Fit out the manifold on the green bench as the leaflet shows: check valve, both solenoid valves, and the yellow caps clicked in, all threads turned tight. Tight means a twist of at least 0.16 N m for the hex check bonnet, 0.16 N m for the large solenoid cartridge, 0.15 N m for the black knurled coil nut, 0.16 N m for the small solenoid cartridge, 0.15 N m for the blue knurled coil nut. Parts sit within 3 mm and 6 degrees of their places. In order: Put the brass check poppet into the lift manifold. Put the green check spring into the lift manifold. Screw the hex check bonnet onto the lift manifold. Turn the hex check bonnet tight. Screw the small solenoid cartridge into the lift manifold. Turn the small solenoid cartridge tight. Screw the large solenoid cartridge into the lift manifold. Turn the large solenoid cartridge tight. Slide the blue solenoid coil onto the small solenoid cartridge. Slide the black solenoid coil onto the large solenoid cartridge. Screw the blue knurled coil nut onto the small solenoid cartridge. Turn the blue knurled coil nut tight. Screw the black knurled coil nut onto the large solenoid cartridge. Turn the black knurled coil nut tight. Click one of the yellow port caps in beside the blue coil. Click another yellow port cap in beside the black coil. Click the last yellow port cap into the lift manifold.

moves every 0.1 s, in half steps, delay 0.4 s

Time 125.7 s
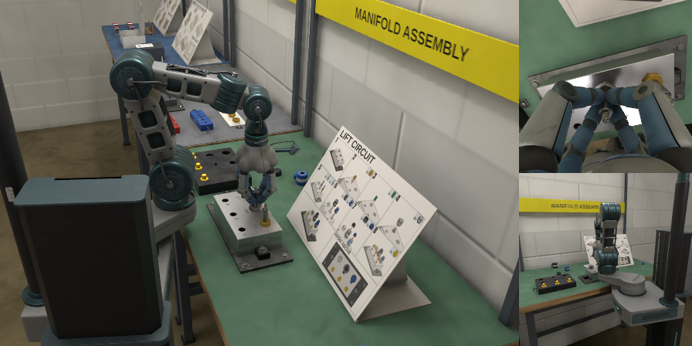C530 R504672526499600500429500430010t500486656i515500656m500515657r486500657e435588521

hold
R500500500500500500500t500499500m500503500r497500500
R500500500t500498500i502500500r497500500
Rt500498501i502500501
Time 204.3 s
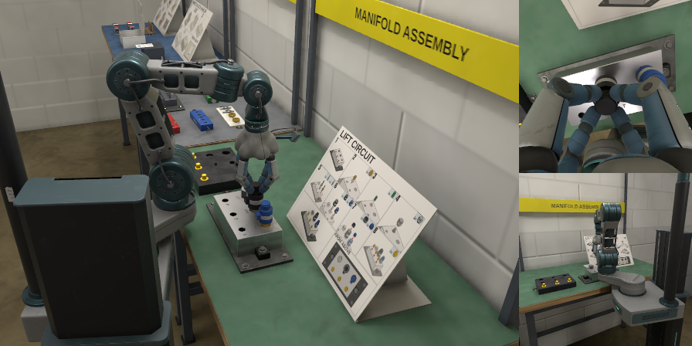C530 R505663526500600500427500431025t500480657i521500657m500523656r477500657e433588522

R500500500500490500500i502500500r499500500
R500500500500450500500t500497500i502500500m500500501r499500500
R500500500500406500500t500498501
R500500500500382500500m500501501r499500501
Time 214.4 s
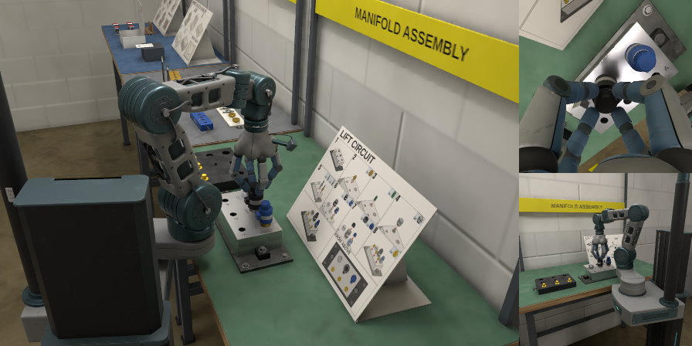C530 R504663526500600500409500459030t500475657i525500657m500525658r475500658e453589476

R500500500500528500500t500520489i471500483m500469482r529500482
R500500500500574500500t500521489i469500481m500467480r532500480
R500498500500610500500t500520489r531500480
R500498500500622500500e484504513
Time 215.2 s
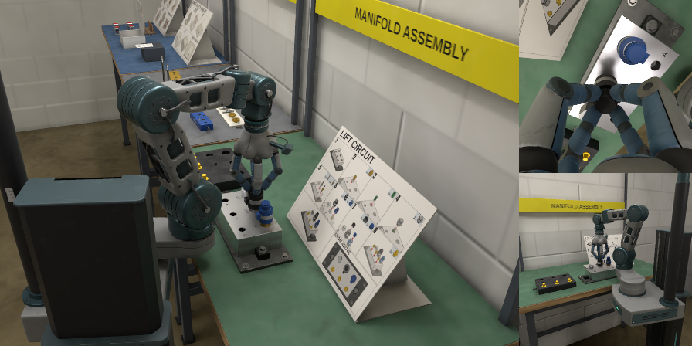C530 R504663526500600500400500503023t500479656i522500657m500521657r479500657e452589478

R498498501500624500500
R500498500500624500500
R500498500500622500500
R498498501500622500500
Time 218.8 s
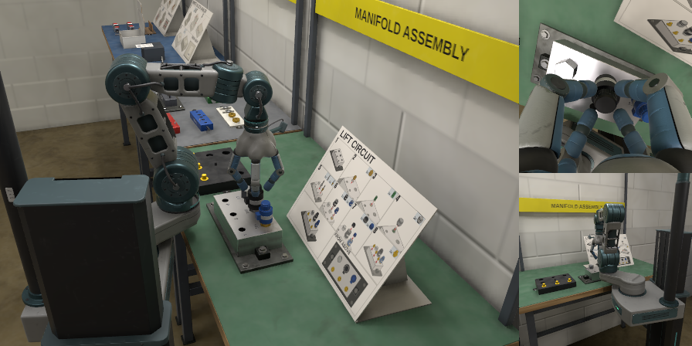C530 R504663526500600500510500400039t500471658i529500657m500529658r471500658e433589517

R500500500501378502500
R500500500500376500500
R500500500500376500500
R500500500500378500500e520502453
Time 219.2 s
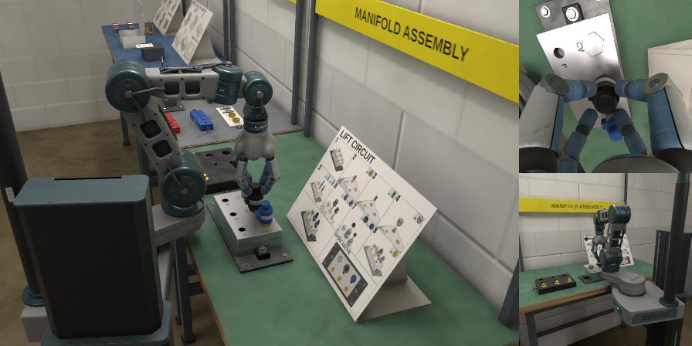C530 R504663526501600500584499446039t500471658i529500657m500529658r471500658e434591509

R500500500500378500500
R499500498500376500500
R500500500500376500500
R500500500498378501500
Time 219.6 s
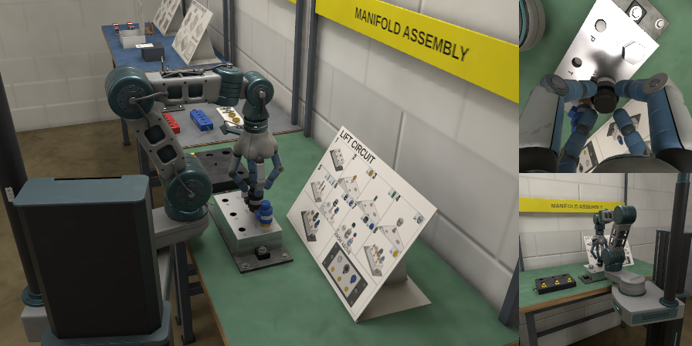C530 R504663526500600500595500532039t500471658i529500657m500529658r471500658e437591502

R500498500498378501500
R500500500500376500500
R500500500500376500500
R500500500500378500500
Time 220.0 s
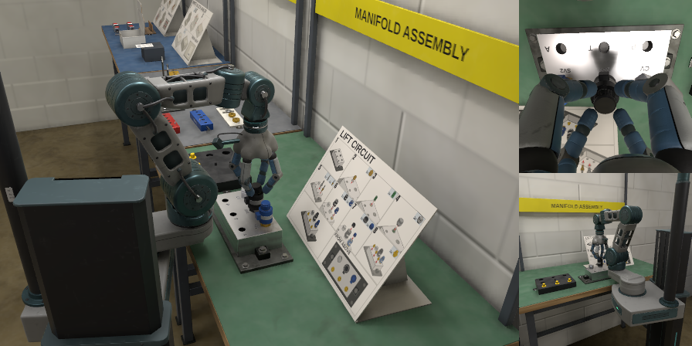C530 R504663526500600500534500594039t500471658i529500657m500529658r471500658e441591492

R500500500500378500500
R500500500500376500500
R500500500500376500500
R500500500500378500500t500506500i496500500m500495500r505500500
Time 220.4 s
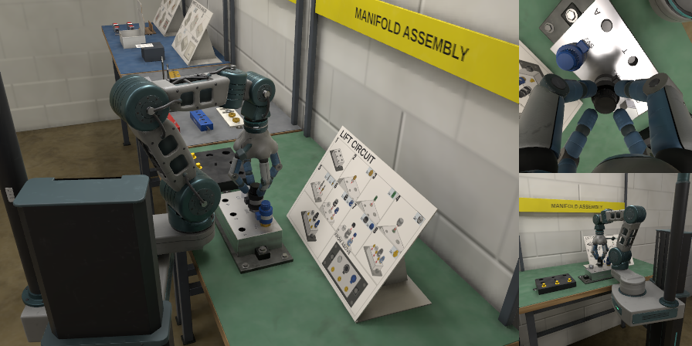C530 R504663526500600500447501585039t500471658i529500657m500529658r471500658e446591485

R500498500500378500500
R500498500500384500500t500506500i496500500m500495500r506500500
R500500500500426500500t500501500i495500501m500495500r506500500
R500500500500472500500i496500500m500495500r506500500
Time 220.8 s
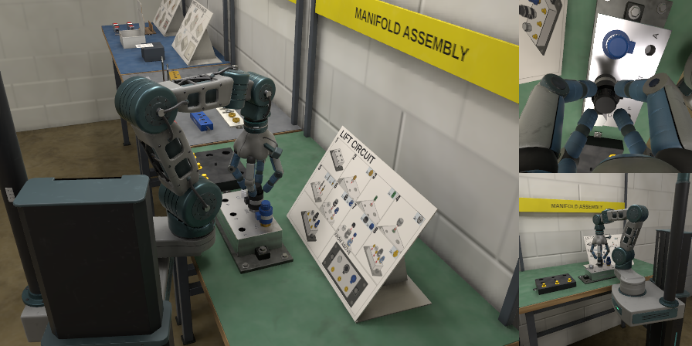C530 R504663526500600500401500512038t500472658i529500657m500529658r471500658e450589479

Ri495500500m500499499r501500499
R500500500t500505498i494500497m500494497r506500497
Rt500514494i482500491m500481491r519500491
R500500500500528500500t500517492i476500487m500475487r525500487
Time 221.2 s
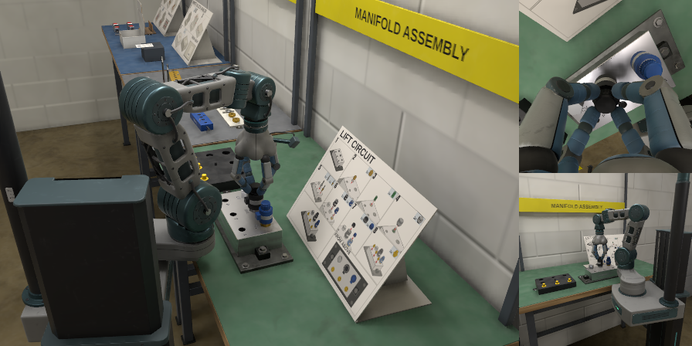C530 R504663526500600500414500448028t500476658i524500658m500524658r477500658e453588476

R500500500500574500500
R500500500500610500500t500516492i476500487m500475487r525500486
R500498500500622500500t500518490i473500484m500472484r528500483
R500498500500624500500t500520489i470500482m500470482r531500481
R500498500500624500500t500521489i469500481m500468481r532500480
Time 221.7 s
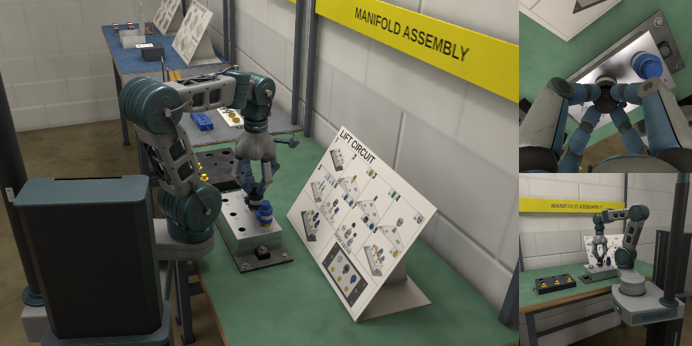C530 R504663526500600500411500454024t500479657i522500657m500522657r479500657e453589476

R498498501500624500500e482504521
R498498501500624500500
R498498501500624500500
R498498501500624500500
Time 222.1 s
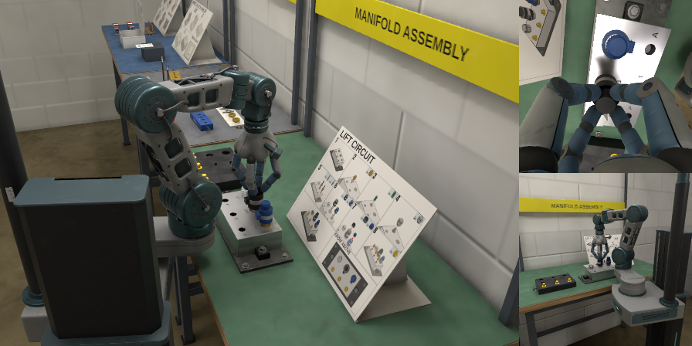C530 R504663526500600500406500535024t500479657i521500657m500521657r479500657e449590480

R500498500500622500500
R498498501498622501500
R498498501498624501500
R498498501500624500500
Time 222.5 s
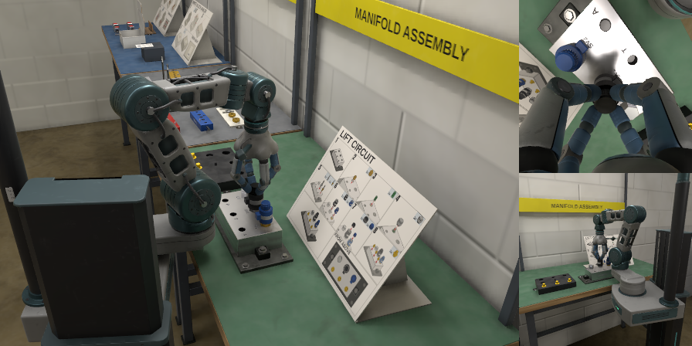C530 R504663526500600500470500595023t500479657i521500657m500521657r479500657e445591485

R498498501500624500500
R500498500500622500500
R500498500500622500500
R498498501500624500500e488498536
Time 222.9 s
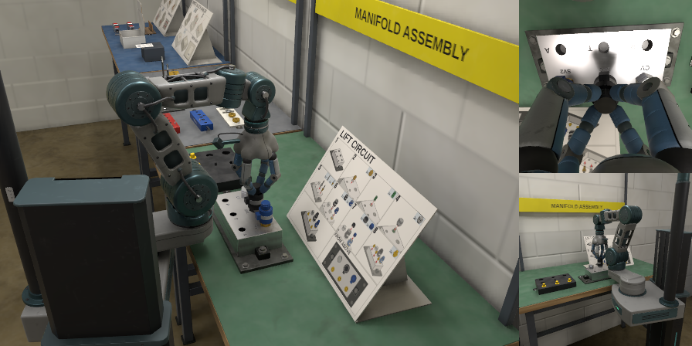C530 R504663526500600500556500583023t500479657i521500657m500521657r479500657e440591494

R498498501500624500500
R500498500500624500500
R498498501500624500500
R500498500500622500500
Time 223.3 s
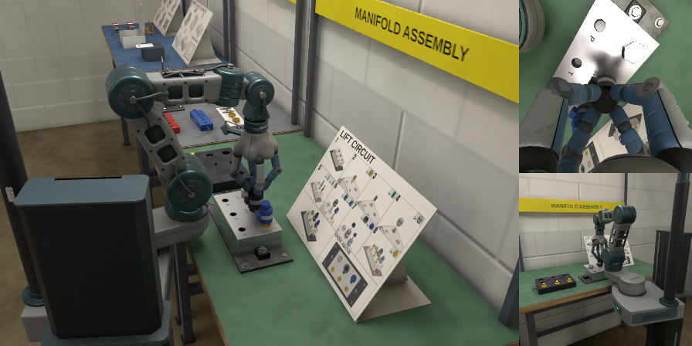C530 R504663526500600500600500509023t500479657i521500657m500521657r479500657e436591503

R500498500500622500500
R498498501500624500500
R500498500500624500500e495496523
R500498500499622498500
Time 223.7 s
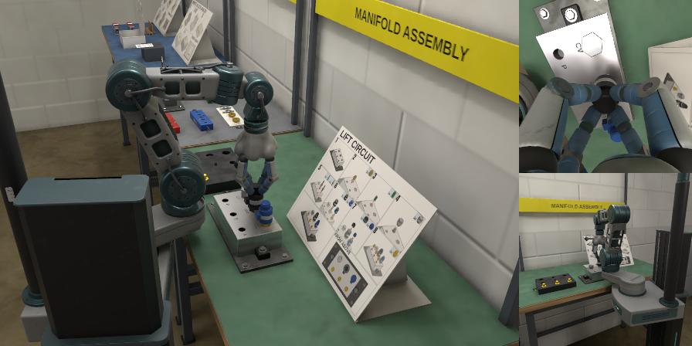C530 R504663526500600500568500427023t500479657i521500657m500521657r479500657e434590511

R498498501499622498500t500511495i484500492m500483491r517500491
R498498501500624500500t500501500i501500500m500501500r501500500
R500498500500598500500t500498500i502500500m500502500r498500500
R500500500500550500500t500496500i504500500m500504500r496500500
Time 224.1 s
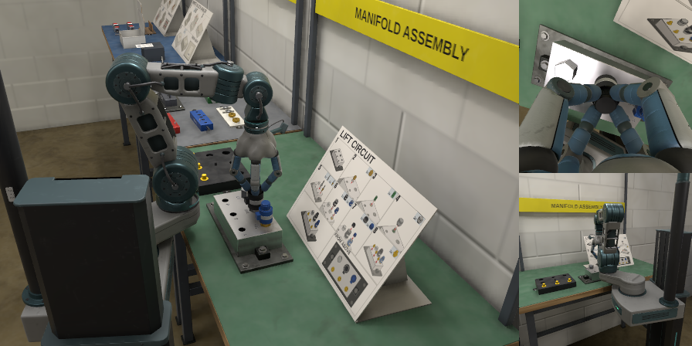C530 R504663526500600500486500401023t500479657i521500657m500521657r479500657e433589518

Rt500494499i505500499m500506499r494500499
Rt500494500i506500500m500506500r494500500
Rt500496500i503500500m500504500r496500500
R500500500500492500500m500501500
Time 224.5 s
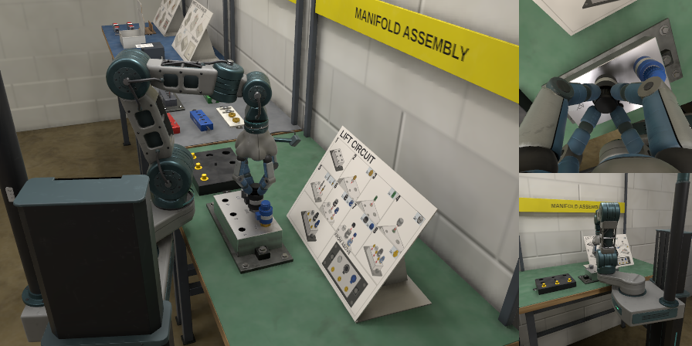C530 R504663526500600500417500444027t500477658i523500657m500523658r477500658e433588523

R500500500500452500500
R500500500500410500500
R500500500500390500500e500506475
R500498500500386500500
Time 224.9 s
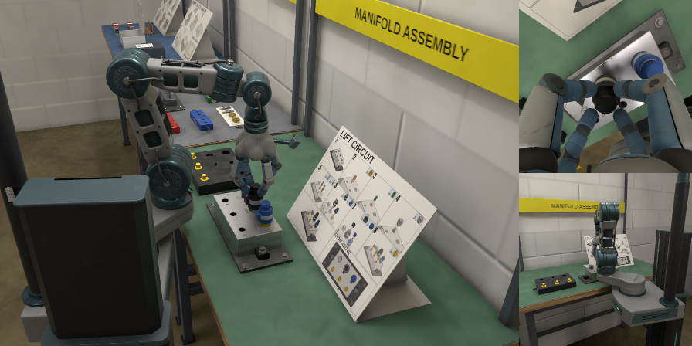C530 R504663526500600500414500449039t500471657i529500657m500529657r471500657e433588523

R499498498500384500500
R498500501500384500500t500504500i496500500m500496500r505500500
R500500500500384500500
R502500499500392500500t500504500i496500500m500496500r505500500
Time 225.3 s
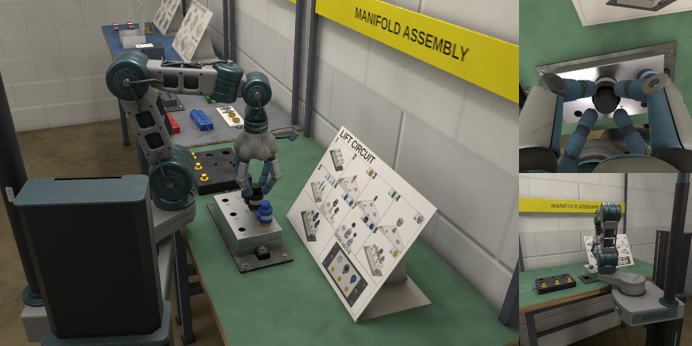C530 R504663526500600500452500412040t500471657i529500657m500529657r471500657e433589520

R500500500501432502500t500504500i496500500m500496500r505500500e505504477
R500500500501474502500t500504500i496500500m500496500r505500500
R500500500500496500500t500504500i496500500m500496500r505500500
Rt500499500i499500500m500499500r501500499
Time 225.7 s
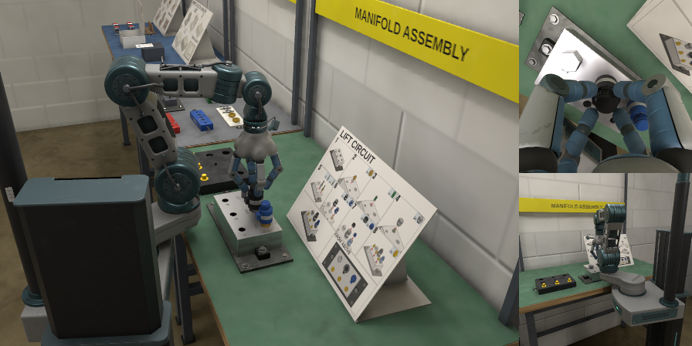C530 R504663526501600500533500406034t500473657i526500657m500527657r474500657e433590515

Rt500507496i488500494m500488494r513500493
Rt500515492i476500487m500476487r525500486
R500500500500524500500t500521489i468500481m500468481r533500480
R500498500500568500500t500519490i469500481m500470482
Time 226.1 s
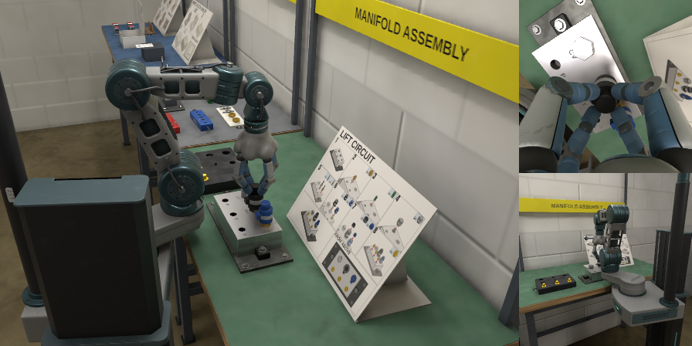C530 R504663526500600500561500420028t500477658i524500658m500524658r477500658e434590512

R500498500500600500500r531500481
R500498500500612500500
R500498500500614500500
R500498500500614500500
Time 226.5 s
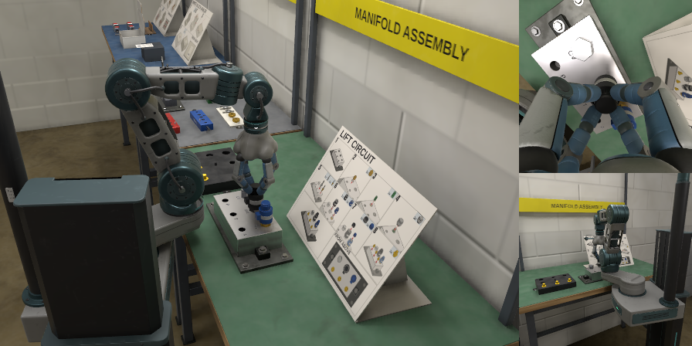C530 R504663526500600500555500417024t500479656i522500657m500522657r479500657e434590512

R500498500499606498500
R500498500499592498500t500516492i473500484m500474485r528500484
R500498500500576500500t500513494i477500487m500478488r524500487
R500498500500560500500t500515493i474500485m500475486r527500485
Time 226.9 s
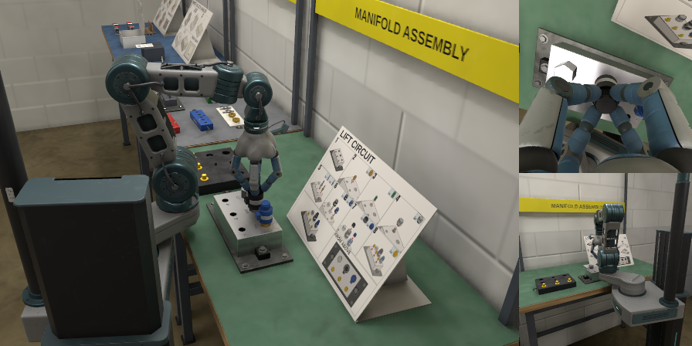C530 R504663526500600500482500402024t500479656i522500657m500521657r479500657e433589519

R500498500500540500500t500517491i471500483m500472483r530500482
R500498500500520500500t500518490i470500481m500470481r531500480
Rm500470482
hold
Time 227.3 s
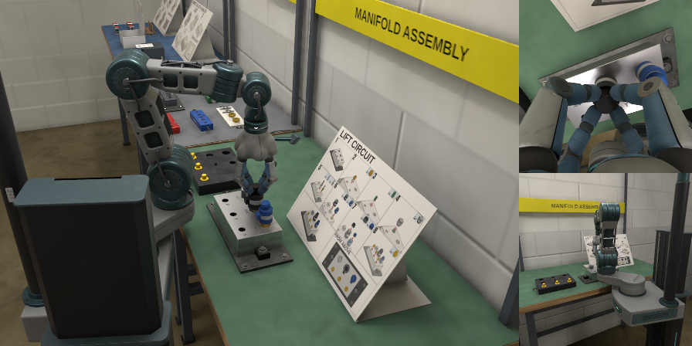C530 R504663526500600500425500434024t500479656i522500657m500522657r479500657e433588523

Rr531500481
hold
hold
hold
R500496500
